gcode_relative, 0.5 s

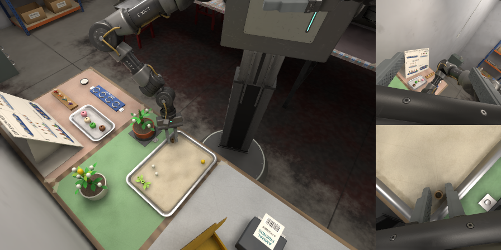R 326 -313 24, 38 21 -90, 50 -87 0, 24. L 326 -76 693, 14 -99 -7, -95 -16 27, 110. Camera 827 -96 865, -57 -16 -80, -28 96 0

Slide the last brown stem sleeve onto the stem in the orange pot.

T1 G91 G1 X0.3 Y-0.2 Z3.8 A0.3 B0.0 C0.0 S0.0
